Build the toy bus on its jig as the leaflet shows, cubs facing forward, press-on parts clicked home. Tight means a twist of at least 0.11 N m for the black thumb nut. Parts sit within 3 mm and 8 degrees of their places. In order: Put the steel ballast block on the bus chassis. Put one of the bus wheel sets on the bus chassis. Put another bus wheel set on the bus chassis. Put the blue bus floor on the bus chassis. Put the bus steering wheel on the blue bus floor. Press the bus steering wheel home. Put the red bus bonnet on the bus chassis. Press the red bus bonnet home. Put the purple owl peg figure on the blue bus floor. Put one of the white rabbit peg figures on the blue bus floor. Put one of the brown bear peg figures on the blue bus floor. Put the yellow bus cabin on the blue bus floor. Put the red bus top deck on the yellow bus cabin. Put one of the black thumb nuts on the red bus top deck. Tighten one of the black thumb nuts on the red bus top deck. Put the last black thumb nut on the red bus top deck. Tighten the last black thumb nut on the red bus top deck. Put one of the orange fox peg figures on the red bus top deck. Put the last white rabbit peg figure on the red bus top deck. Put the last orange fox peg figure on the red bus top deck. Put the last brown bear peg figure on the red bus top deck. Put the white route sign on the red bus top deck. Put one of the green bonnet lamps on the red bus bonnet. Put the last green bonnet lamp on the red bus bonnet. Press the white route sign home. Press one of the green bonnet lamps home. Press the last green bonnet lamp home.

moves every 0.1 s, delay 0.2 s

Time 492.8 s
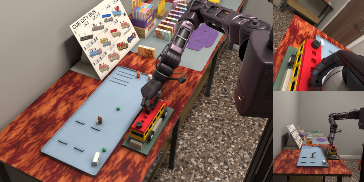C541 R516719473500600500418500443019t512523604i520554605m505555605r491535547l482535543e565650541

R500500499500544500500
R500500499501535501500
R501500499501519500500
R501500499501506500500
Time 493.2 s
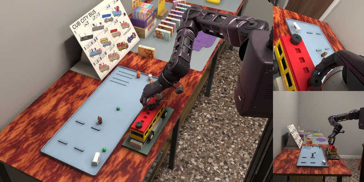C541 R516719473499600500400499503019t513523604i520554606m505555605r492536547l482535543e560660536

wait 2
Rt502508498i499495498m500496498
Rt501503499i500498499m500499499
Rt500499500i500501500m500501500
Rt500497500i500503500m500503500
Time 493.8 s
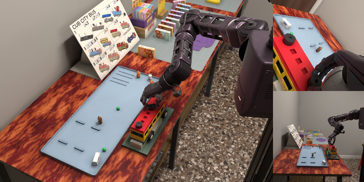C541 R516719473499600500400499508020t513522604i521555605m505556605r492536547l482535543e559661535

Rt500495500i500505500m500505500
Rt500495500i499507500m500506500r500500503l500500502
Rt500497500i499505500m500503500r500499503l500499503
Ri499502500r500498506l501498505
R500500499500497500500l500499503
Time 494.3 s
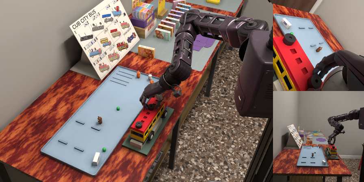C541 R516719473499600501400499508029t513518604i521560605m505561605r492536548l482535543e559661535

R500499499500479500500i500499500r500500503l500500503
R500499499500459499500r500500502l500500501e519475518
R501499500500447500500r500500502l500500501
R501499500500445500500l500500501
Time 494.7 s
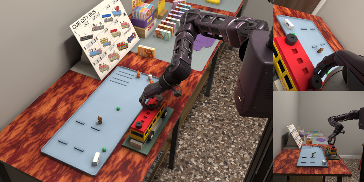C541 R516719473500600501400500491032t513517604i520562605m505562605r492534554l482534548e562657538

R501498499500452500500
R499498498499462500500
R500499498499470500500
R499499499500474500500
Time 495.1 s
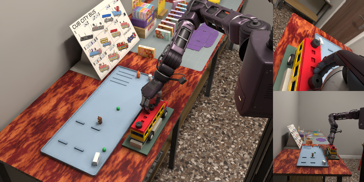C541 R517718473500600501428501430032t513517604i520561605m505562605r492534555l482533549e564647541

R500499500500476500500e489486495
R500499500500476500500
R501500499500473500500
R501500499501468500500
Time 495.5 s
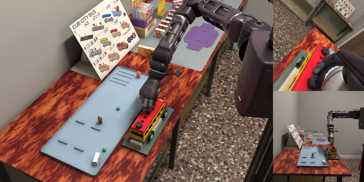C541 R516718473500600501453500412032t513517604i520561605m505562605r492534555l482533549e560641540

R501500498500459500500
R501500498500449500500
R501499498500444500500
R501499499500443500500e467505473
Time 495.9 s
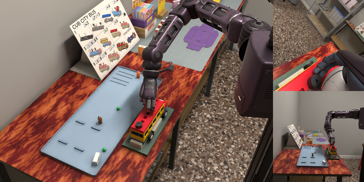C541 R516718473500600501503501400032t513517604i520561605m505562605r492534555l482533549e554645536

R501500499500444500500e465498469
R501500499500444500500e462489463
R501500499501444500500e463479459
R500499500501444500500e465474456
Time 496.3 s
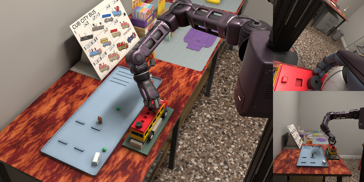C541 R516718473499600500564500423032t513517604i520561605m505562605r492534555l482533549e545647527

R500499500501444500500e471473454
R500499500501444500500e477477458
R501499500501444500500e482478460
R501499500501447500500e487482466
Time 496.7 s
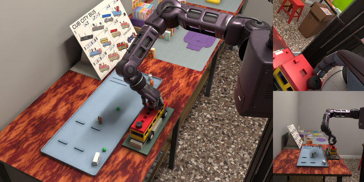C541 R516718473500600500600500499032t513517604i520561605m505562605r492534555l482533549e529636507

R501499499501465500500
R501500499500486500500
hold
R501500500500500500500
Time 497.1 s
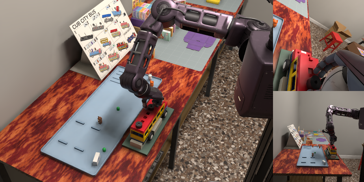C541 R516718473500600501584500555032t513517604i520561605m505562605r492534555l482533549e526631498

hold
Rt500504500i500495500m500495500l501499501
hold
Rt499504500i500495500m500495500
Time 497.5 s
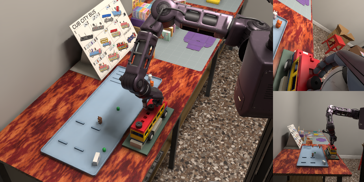C541 R516718474500600500583500556032t513517604i520561605m505562605r492534555l482533549e526631498

Rt499499500i500494500m500495500
Ri500495500m500495500
Rt500499500i500494500m500495500
Rt500503499i500498499m500499499
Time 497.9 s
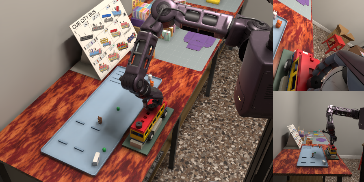C541 R516718473500600500583500555023t513519604i520554606m505555605r492534555l482533550e526631498

R500500498t501508499i499497499m500498499r500500499l500500499
Rt501513498i499495498m500496498r500500497l500500498
Ri499494498m500495498
R501500498500509500500t500511498i499492498m500493498l501500498
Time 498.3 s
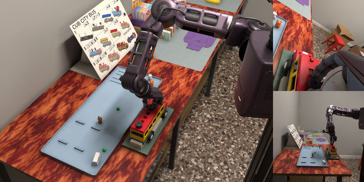C541 R516718474500600500583500555021t513519604i520553606m505554605r492534555l482533550e526631498

R501500498500524500500t500507498i499494498m500495498r500500498l501500498
R500500499500537500500r500500498e506507517
R500501499500542500500t500509498r500500498l500500498
R500501498500543500500t501510498i499493498m500494498r500500498l500500498e510504522
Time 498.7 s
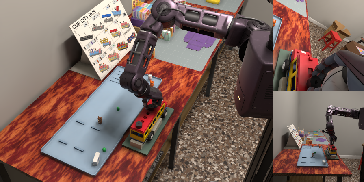C541 R516718473500600501590500544019t513521604i520553606m505554605r492534552l483533547e526632500

R500500498500544501500t501511498r500500498
R500500498500543501500r500500498l500501498
R501501498500542500500m499493498r500501498e520513534
R500501499499543500500m499493497e524517537
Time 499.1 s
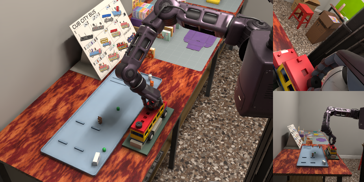C541 R516718473500600501598500480019t512521604i520553605m506554605r492534550l482533545e531635511

R500501499500543500500
R500501499500543501500
R500501499500543501500t502511497m500494498r499501499l500501499
R500501499500543501500
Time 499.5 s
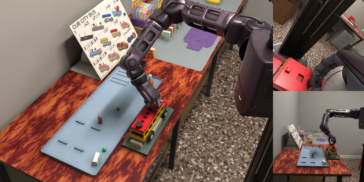C541 R516719473500600501570500429019t512521604i520552605m505553605r492535548l482534544e540639524

R500501499500543500500
R500501500500543500500
R500501500500543500500
R500501500500538501500
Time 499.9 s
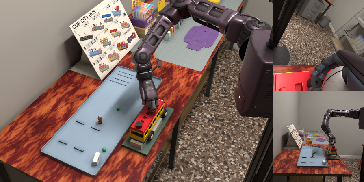C541 R516719473500600501519501402019t513521604i520552605m506553605r491535547l482535543e550637532

R501501500500529501500e522513516
R501500499500521500500
R500500501500517500500
R500500499500513500500
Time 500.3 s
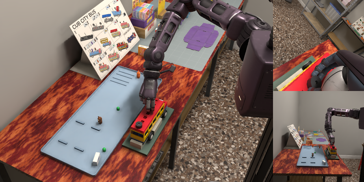C541 R516719472500600500472500404019t512521604i520552605m505553605r491535547l482535543e557638538

R500501499500511500500
R501501499501511500500
R501501500501514500500
R501501500501518500500
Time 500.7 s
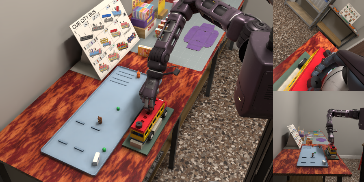C541 R516719473500600500455500410019t513521604i520552605m506553605r491535547l482535543e557637538

R501501500500522500500
R501501500500528500500e523539509
R501501500500536500500
R501500500500542500500
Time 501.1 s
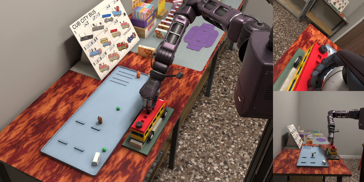C541 R516719473500600500438500422019t512521604i520552605m506554605r491535547l482535543e561642540

R500500499500544500500
R500501499500544500500e487519490
R500501500500543500500
R501500499501535501500
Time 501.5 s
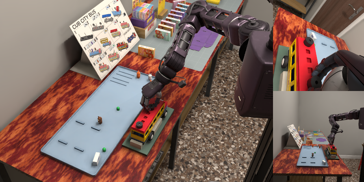C541 R516719473500600500405500470019t512521604i520552605m506554605r491535547l482535543e564657539

R501500499501519500500
Re495501497
hold
hold
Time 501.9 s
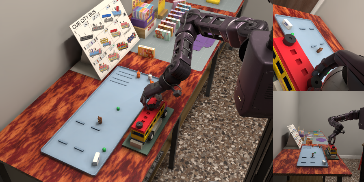C541 R516719473500600500400500509019t513521604i520552605m506554605r491535547l482535543e559661535

Rt501508498i499495498m499495498r500501500
Rt500503500i500498500m500498500r500501500
Rt500499500i500501500m500501500r500499500
Rt500497500i500503500m500503500r500499500
Rt500495500i500505500m500505500
Rt500495500i499509500m500507500r500500503l500500502
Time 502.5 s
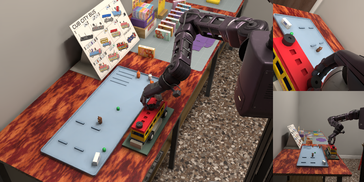C541 R516719473500600500400500508023t512519604i521554606m505556605r491535547l482535543e558661535

Rt500499500i499506500m500505500r500499503l500499502
Rm500502500r500499506l500498505
R500500499500497500500l500499503
R500499499500479500500
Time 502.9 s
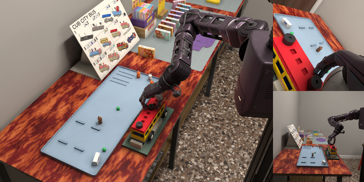C541 R516719473500600500400500508032t512516604i520562606m505562606r491534551l482533545e558661535

R501499499500459500500r500500502l501500501
R501498499500447500500r500500502l501500501e520471518
R501499499500445500500l500500501
R500498499499452500500l500500501
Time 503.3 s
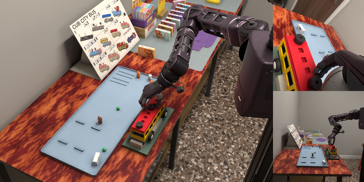C541 R516719473501600501407501464032t513517604i520562606m505561606r492534555l482533548e564654540

R499498499499461500500l500500501
R499498499499470500500
R499499499500474500500l500500501
R500500499500476500500e490490495
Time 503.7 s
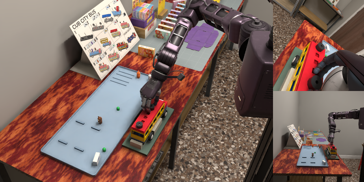C541 R516719473500600501436501423032t513517604i520562606m505561606r492534555l482533549e564647541

R500500500500476500500
R501500499500473500500
R501500499500468500500
R501500498500458500500l501500500
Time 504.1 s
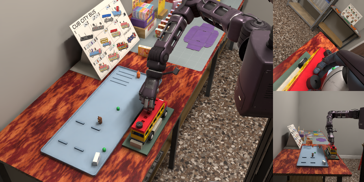C541 R516719473500600500465500406032t513517604i520562606m505561606r492534555l482533550e560642539

R501500498500450500500
R501499498500445500500e471509478
R501499499500444500500e467503473
R501499499500444500500e464499468
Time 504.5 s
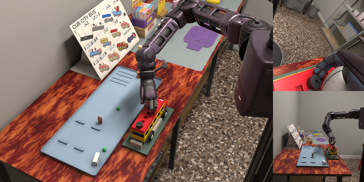C541 R516719473500600501532501405032t513517604i520562606m505561606r492534555l482533550e551647533

R501500499500443500500e465490465
R501500499501444500500e463480459
R500499500501443500500e464471454
R500499500501444500500e471473455
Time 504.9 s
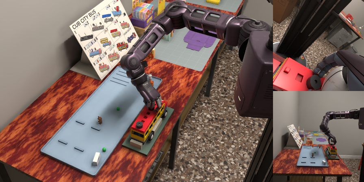C541 R516719473500600499588500453032t513517604i520562606m505561606r492534555l482533550e537644519

R500498500501444500500e478476459
R501501500501444500500e482480460
R501500500501447500500e487482466
R501499500500465500500
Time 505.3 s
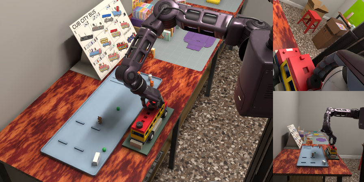C541 R516719473500600500596500527032t513517604i520562606m505561606r492534555l482533550e527634503

R501499499
R500499500500498500500
hold
hold
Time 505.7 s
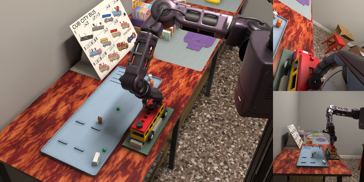C541 R516718473500600500583500556032t513517604i520562606m505561606r492534555l482533550e526631498

R501500498t500504501i500494500m500494500
hold
Rt500505500i500494500m500494500
Rt500506500i500494500m500494500
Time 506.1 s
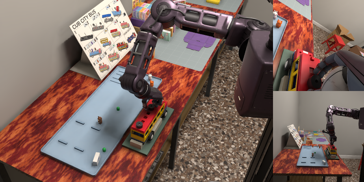C541 R516719473500600500583500555025t513519605i520557606m505557606r492534555l482533550e526631498

Rt500506500i500499500m500499500
Rt500503499i500497499m500498499
Rt501508497i500495498m500495497r500500498l500500499
Rt501512496i499493498m500492497l500500498
R501500499500509500500i499493498r500500497
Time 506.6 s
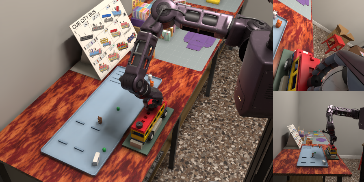C541 R516719473500600500583500555021t513522605i520555606m505556606r492534555l482533550e526632498

R502500499500524501500l501500498e503502509
R502500499500537501500r500500498l501500498
R501500499500542500500r500500498
R501500499500543500500r500500498l500500498e510506523
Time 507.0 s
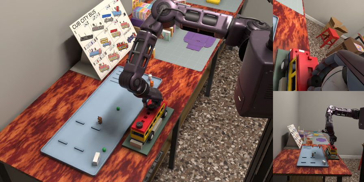C541 R516719473499600500595501531019t513522604i520554605m506555605r492534552l483533547e527632501

R501500499500543500500
R501500498500543500500m499494498r500500498l500500498
R501500498499543500500t501510498i499496499m499495498r500500498e519512533
R501500498499542501500t501508498m499496498l500501499e525519539
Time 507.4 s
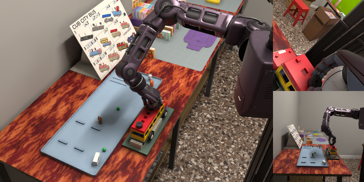C541 R516719473500600501596500472019t513522604i520554605m506555605r492534550l482533545e531635511

R501500499500542501500r500501499l500501499
R501501499500543500500t501509498r500501499
R501500499500543500500t501511498m500495499l500501499e529508529
R501500499500543500500t501509498m500496499r500501499
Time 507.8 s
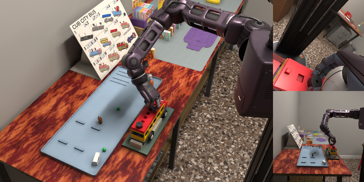C541 R516719473499600500565501424020t513522604i520554605m505555605r492534548l482534543e541640524

R501500499500543500500t501511498m500495499
R500500499500543500500t500509498m500495498e527500521
R500500499500543500500t501510497i499495499r499501499e526501519
R500500499500538500500t501511497m500494498e522501515
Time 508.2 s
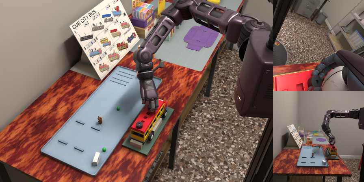C541 R516719473500600501512501401019t513522605i520554605m505555605r492535548l482535543e552641534

R500500499499530500500t501512497i499494498e515499510
R500500499499521500500t501510497i499495498e511501506
R500500499500516500500t500508498m500495498e509504505
R500500499500513500500i499496499e508507504
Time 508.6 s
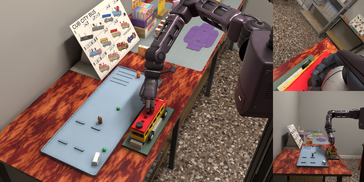C541 R516719473500600500470500405019t513523604i520554605m505555605r491536547l482535543e558641538

R500500499500512500500
R500500499500512500500
R500500499501514500500
R501500499500518500500
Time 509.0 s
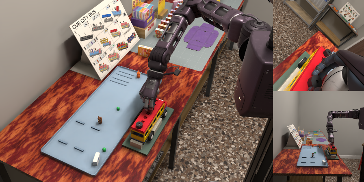C541 R516719473500600500456500410020t513522604i520555605m505555605r491536547l482535543e560642540

R500500499500522500500
R500501499500528500500
R500500500500536500500
R500500500500542500500
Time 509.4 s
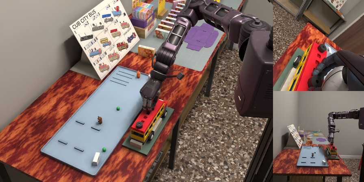C541 R516719473500600500435500424020t512522604i520554605m505555605r491536547l482535543e564646541

R499500500500544501500t502509498i499495499
R499500499500544501500t502510497m500494498e487520489
R500500499500543500500t502512497i499494498
R500500499500535500500t501512497m500494498e480513485
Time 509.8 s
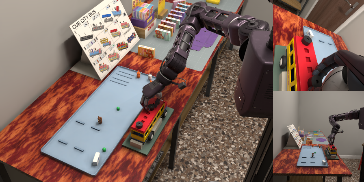C541 R516719473500600500403500477020t513522604i520555605m505555605r491536547l482535543e564657539

R500500500500519500500t500510498
Rt500508498i500496499m500496498
Rm500496499
hold
